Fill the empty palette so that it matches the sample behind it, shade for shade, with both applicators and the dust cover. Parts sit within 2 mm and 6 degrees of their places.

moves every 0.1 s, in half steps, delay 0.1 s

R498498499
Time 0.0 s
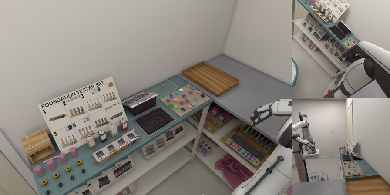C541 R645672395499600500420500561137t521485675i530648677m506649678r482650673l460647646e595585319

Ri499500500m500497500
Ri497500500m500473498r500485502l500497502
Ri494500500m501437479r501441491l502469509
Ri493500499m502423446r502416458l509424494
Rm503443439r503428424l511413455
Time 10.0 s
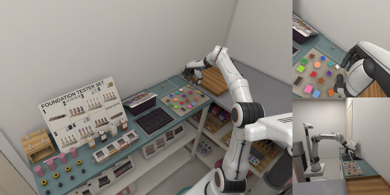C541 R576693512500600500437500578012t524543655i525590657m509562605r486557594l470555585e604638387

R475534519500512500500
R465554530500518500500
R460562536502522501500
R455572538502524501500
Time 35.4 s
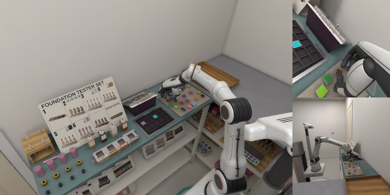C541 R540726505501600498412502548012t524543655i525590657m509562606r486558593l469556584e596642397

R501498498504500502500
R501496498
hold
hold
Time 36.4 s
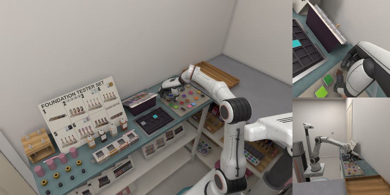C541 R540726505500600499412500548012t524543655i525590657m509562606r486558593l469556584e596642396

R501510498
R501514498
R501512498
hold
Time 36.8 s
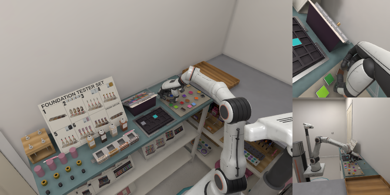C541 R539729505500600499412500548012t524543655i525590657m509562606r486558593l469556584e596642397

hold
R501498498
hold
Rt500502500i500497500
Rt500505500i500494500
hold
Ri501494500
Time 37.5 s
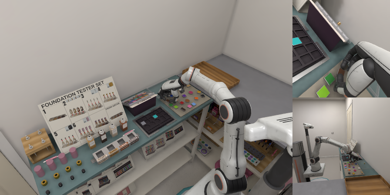C541 R539729505500600499412500548008t524546655i525587657m509562606r486558593l469556584e596642397

Rt500500499i500497498m499500499
Rt501503498i501495497m500500496r500500497l501500498
Rt501507496i501493495m500499495r500500496l501501496
Rm500500495r500500496
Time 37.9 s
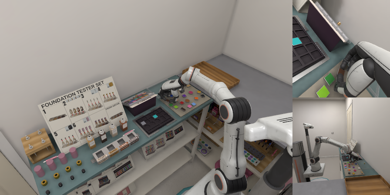C541 R539729505500600499412500548008t524545655i525586657m509562604r486558593l469556584e596642397

R502494496t501509497i501492497m500500495r500500496l501501496
R506474492500502500500m500500495r500501496l501501497
R513452482502506501500t501509496m500500496r500501496l501501497
R533448456504512500500m500500496r500501496l500501497
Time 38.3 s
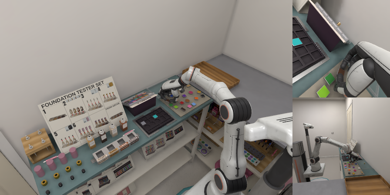C541 R540727505500600499412500548008t525545655i525586657m509562598r486558587l470557579e597641396

R548462430506518501500m500500496r500501496l500501497
R532478411508524502500
R500492404509524500500m500501496r500501496l500501497
R460498409507522499500
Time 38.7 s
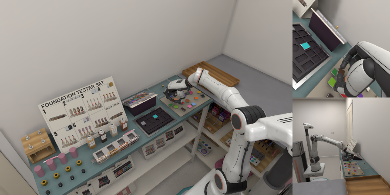C541 R547719489498600505421496562008t525545655i525586657m509562592r486559583l470559575e603635368

R430498424505518498500
R414500435505514498500m500502499r499502499l500500499
R406500441504512500500
R405500444502510501500
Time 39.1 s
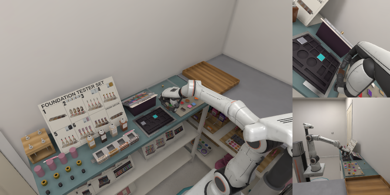C541 R535719475500599510429493570008t525545655i525586657m509563590r486560580l469559573e607635359

R405504449502510501500
R407512450504510502500
R414520453504508502500
R435528464502506501500
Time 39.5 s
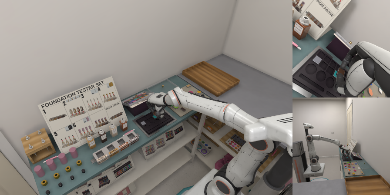C541 R515720464502599513435492576009t525545655i525586657m509564589r485561580l469559572e608635360

R463530480501504503500
R485522490
hold
hold
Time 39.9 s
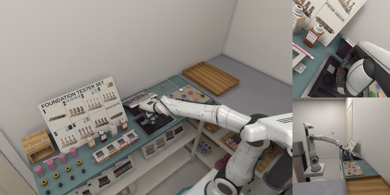C541 R505726458502599514438490578009t525545655i525586657m509564589r485561580l469559572e604635364

hold
hold
hold
R503500504
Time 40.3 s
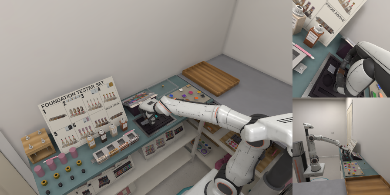C541 R505726458502599514438490578009t525545655i525586657m509564589r485561580l469559572e605635364

hold
hold
R503498499
hold
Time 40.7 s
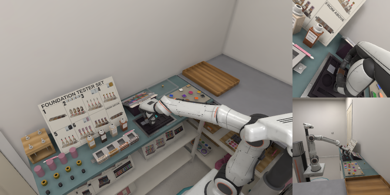C541 R505726458502599514438490578009t525545655i525586657m509564589r485561580l469559572e604635364

hold
R501502498500502500500
R501506498
R501508498500502500500
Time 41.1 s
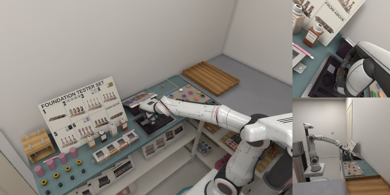C541 R505727458502599514439490578009t525545655i525586657m509564589r485561580l469559572e604635364

R503508499
R501504498
R502502496
R500500496
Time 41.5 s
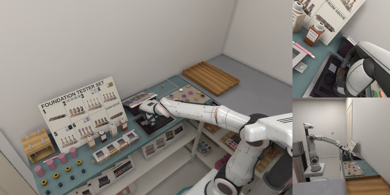C541 R505728458502599514439490579009t525545655i525586657m509564589r485561580l469559572e604635364

R500500496498500499500
R501500498491500500500
R503502504486500502500
R504504506486500502500
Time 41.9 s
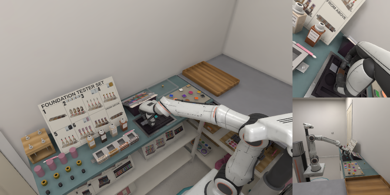C541 R505729457502600510439493579009t525545655i525586657m509564589r485561580l469559572e604635365

R502502505488500503500
hold
R502502501497500501500
hold
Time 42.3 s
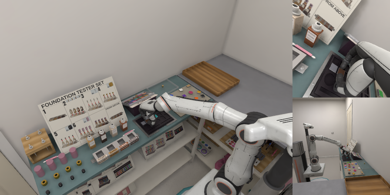C541 R505730458501600502439499579009t525545655i525586657m509564589r485561580l469559572e601635367

hold
Rt500506498i501494497
R503498499t500502499i501498499
Rt500499500i500501500
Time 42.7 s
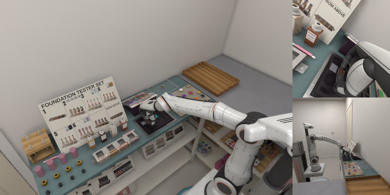C541 R505729458501600502439499579009t525545655i525586657m509564589r485561580l469559572e602635367

Rt500498500
R500498500t500497500i499503500
Ri499504500m500499504r500499502l500499502
Rt500499500i500503499m500499508r500498506l501496504
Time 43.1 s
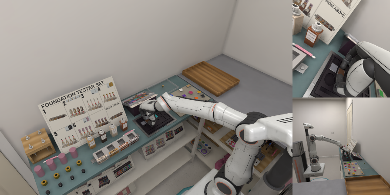C541 R505729458501600502439499579012t525543655i525588657m509564589r485561580l469559572e602635366

Rm500499508r500498505l501499506
R503494499t500501500m500500509r500498509l502497506
R505472503m500499507l501499508
R510444507m500499507r500499507
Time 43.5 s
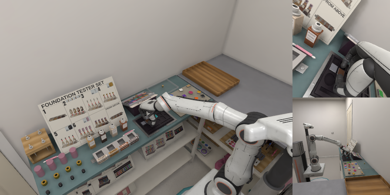C541 R505729458501600502439499579013t525543655i525590657m509563600r486558588l470556579e602635366

R527426522r500500503l500500503
R545424540r500500502l500500501
R563442558r500500501
R574468567498502499500l501500501
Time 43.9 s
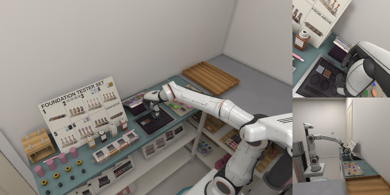C541 R514712466500600502439498579012t525543655i525591657m509562605r486557593l469555584e605635364

R581486575496502500500
R583496576
R585506577
R582516574
